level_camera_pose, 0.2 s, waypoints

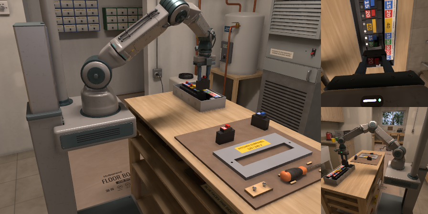R 231 364 1309, 0 100 1, 91 0 41, 41. Base. Camera 521, 0 38 93, 100 0 0
R558591577500600501591500541041 B500500500

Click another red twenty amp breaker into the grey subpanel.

R558599577500600501591500541031
